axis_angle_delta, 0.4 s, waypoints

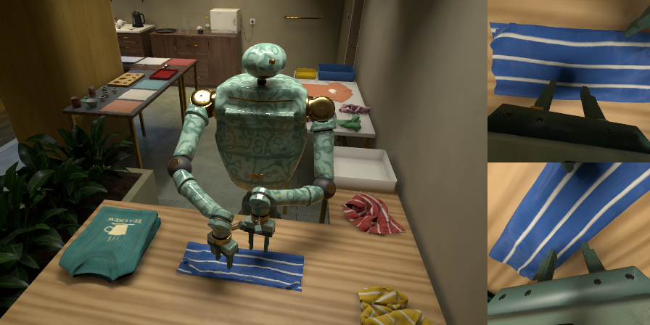R 495 -75 866, -8 0 -100, 55 84 -4, 48. L 410 42 864, 18 0 -98, -19 -98 -4, 47. Base. Camera 1337 131 1801, -85 -13 -51, -15 99 0

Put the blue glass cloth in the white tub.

right position: 0.3 4.3 -1.0; rotation: 0.08 0.03 1.00 24.9
left position: -1.7 -4.3 -1.1; rotation: -0.20 -0.31 0.93 8.7; gripper: 5.0
base: 0.0 0.0 0.0
